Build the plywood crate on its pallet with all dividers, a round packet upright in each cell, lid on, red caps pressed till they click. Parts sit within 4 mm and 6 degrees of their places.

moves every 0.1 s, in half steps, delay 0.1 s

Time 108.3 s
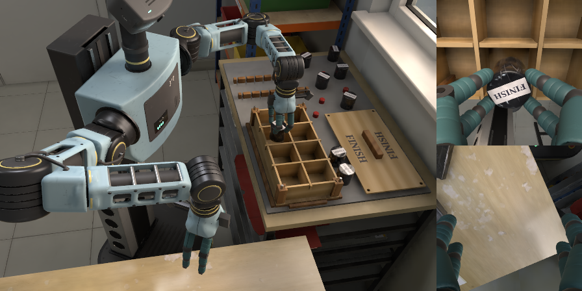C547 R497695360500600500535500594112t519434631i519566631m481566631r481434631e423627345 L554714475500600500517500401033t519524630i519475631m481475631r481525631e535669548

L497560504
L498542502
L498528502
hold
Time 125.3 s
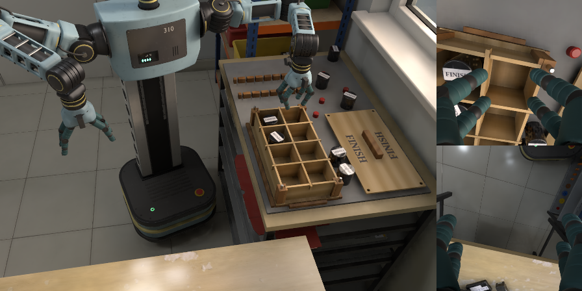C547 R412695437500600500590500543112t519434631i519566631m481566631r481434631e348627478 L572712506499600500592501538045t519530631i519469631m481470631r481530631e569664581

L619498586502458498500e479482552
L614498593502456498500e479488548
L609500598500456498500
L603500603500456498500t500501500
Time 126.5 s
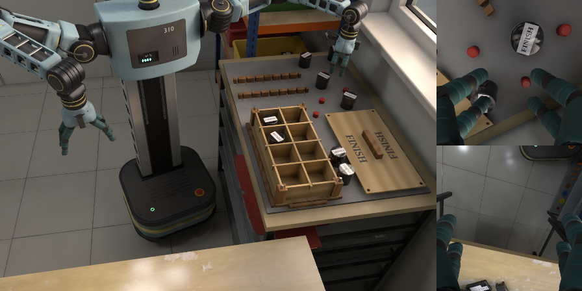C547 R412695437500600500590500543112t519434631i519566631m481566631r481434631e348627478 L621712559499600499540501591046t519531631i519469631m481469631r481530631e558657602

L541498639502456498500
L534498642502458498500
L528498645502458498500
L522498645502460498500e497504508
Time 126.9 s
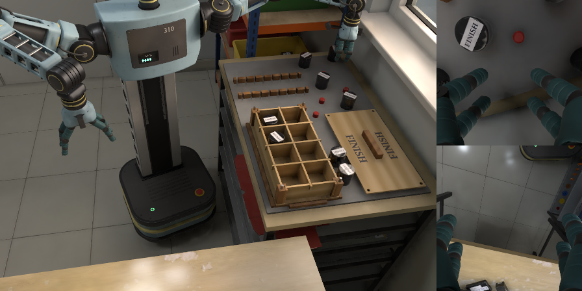C547 R412695437500600500590500543112t519434631i519566631m481566631r481434631e348627478 L629712585499600499513501599046t519531631i519469631m481469631r481530631e555655605

L516498646502460498500
L510502643502462500500
L508520628502466500500
L509540604502472500500
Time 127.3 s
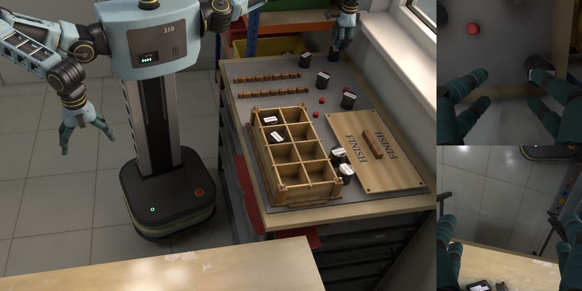C547 R412695437500600500590500543112t519434631i519566631m481566631r481434631e348627478 L631713606499600499494501600046t519531631i519469631m481469631r481530631e555656606

L511552566502482498500
L509552534
L507536511
hold
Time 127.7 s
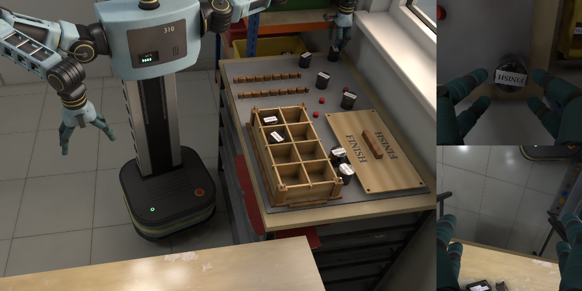C547 R412695437500600500590500543112t519434631i519566631m481566631r481434631e348627478 L633721617500600499483501599046t519531631i519469631m481469631r481530631e558660602

hold
hold
hold
L498506500
L500514500
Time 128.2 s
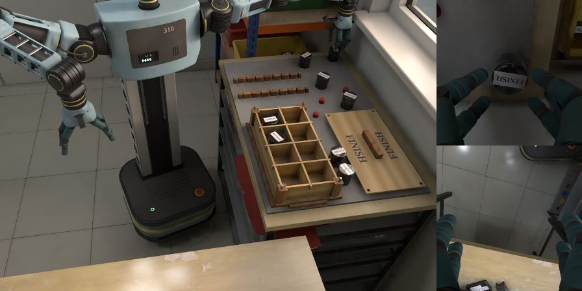C547 R412695437500600500590500543112t519434631i519566631m481566631r481434631e348627478 L633722617500600500483500599046t519531631i519469631m481469631r481530631e559661601

L500524500
L500530502
L498528502
L498522502
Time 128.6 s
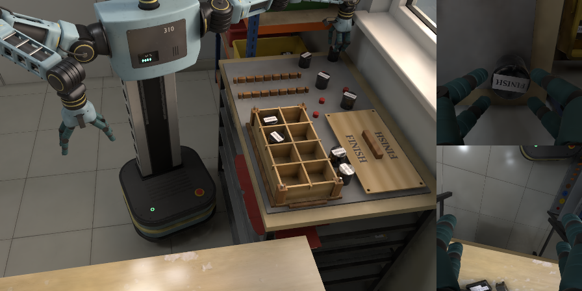C547 R412695437500600500590500543112t519434631i519566631m481566631r481434631e348627478 L634726617500600500483500599046t519531631i519469631m481469631r481530631e560662600

hold
L498504500
L498500500
hold
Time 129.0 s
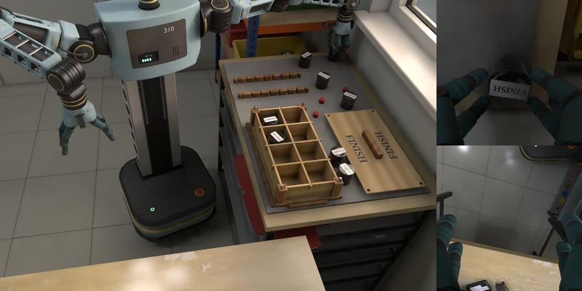C547 R412695437500600500590500543112t519434631i519566631m481566631r481434631e348627478 L634729618500600500483500599046t519531631i519469631m481469631r481530631e560663599

hold
L498500502t500495500i500505501m500505500r500496501
hold
Lt500494500i500505500m500505500r500496500
L498496500t500499500i500506500m500505500r500495500
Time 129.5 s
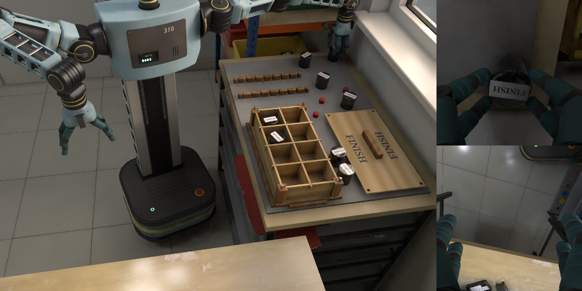C547 R412695437500600500590500543112t519434631i519566631m481566631r481434631e348627478 L634730618500600500483500599038t519527631i519472632m481473631r481527631e560663599

Li500501500m500501500r500495500
L498492500t500498499i500502499m500502499r500499499
L496480501t500493498i500507498m500507498r500493498
L494460499t500489497i500514496m500514496r500487496
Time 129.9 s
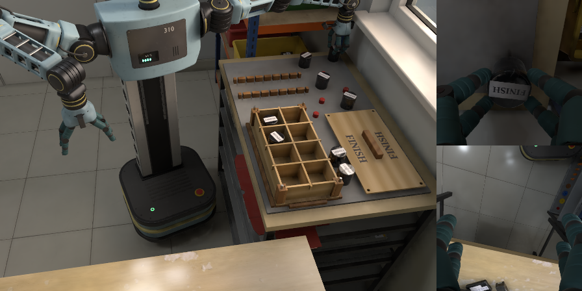C547 R412695437500600500590500543112t519434631i519566631m481566631r481434631e348627478 L634729617500600500483500599037t519526631i519473631m481474631r481526631e560663599

L492432497500502500500t500489497i500516496m500516496r500485496
L490408488500504500500
L489396464500510500500t499489497i500517495m500517495r500485496e481466524
L487396434500520500500i500517495e479468523
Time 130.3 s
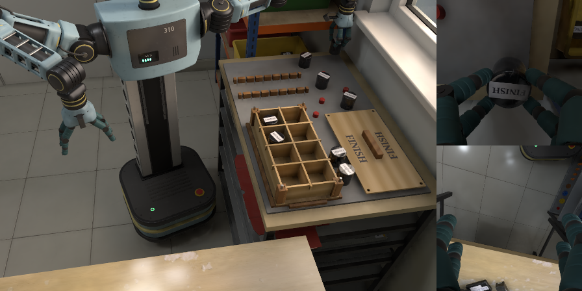C547 R412695437500600500590500543112t519434631i519566631m481566631r481434631e348627478 L633718616500600500485500599034t519525631i519475631m481475631r481524631e558660601

L487410403500530500500
L486432383500536500500
L482458368498542500500
L479478362498544500500
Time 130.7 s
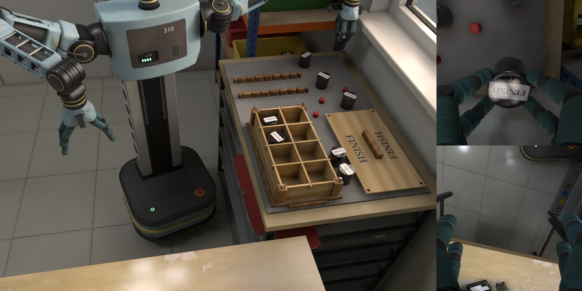C547 R412695437500600500590500543112t519434631i519566631m481566631r481434631e348627478 L631704601500600501501499600034t519525631i519475631m481475631r481524631e555654605

L474492359498546502500
L468496358498548502500
L461498359498548502500e512512488
L455500360498550502500
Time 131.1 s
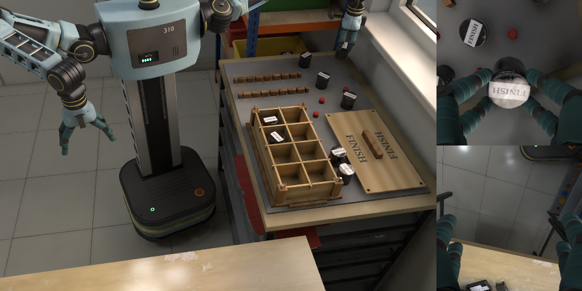C547 R412695437500600500590500543112t519434631i519566631m481566631r481434631e348627478 L627702578500600501527499596034t519525631i519475631m481475631r481524631e556653604

L449500361498550500500
L442500365498550500500
L436498370498550502500
L429498373498550502500
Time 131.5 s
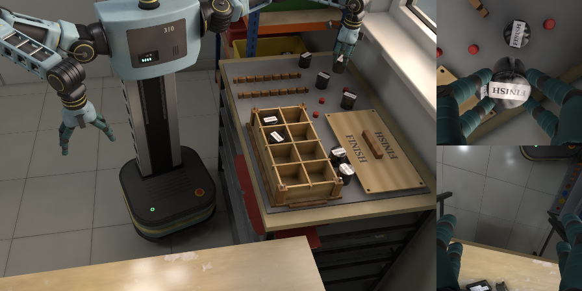C547 R412695437500600500590500543112t519434631i519566631m481566631r481434631e348627478 L619703555501600501553499585034t519525631i519475631m481475631r481524631e558655601

L425498376498550502500
L418498379498548502500
L414500383498548502500
L407498386500548502500
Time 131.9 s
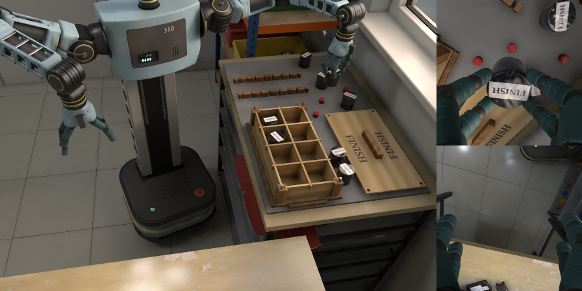C547 R412695437500600500590500543112t519434631i519566631m481566631r481434631e348627478 L607702534500600500574499567034t519525631i519475631m481475631r481524631e562657596

L402500391500550502500
L398498395498548502500
L395498400498548502500
L392500406498546502500
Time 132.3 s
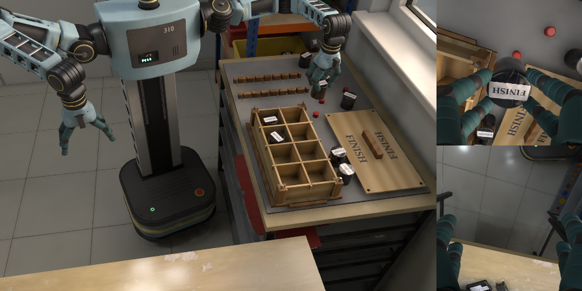C547 R412695437500600500590500543112t519434631i519566631m481566631r481434631e348627478 L591703516500600501590500544034t519525631i519475631m481475631r481524631e566660588

L395506416498542500500
L405518428498538500500
L430542452500526502500
L458566472500516502500
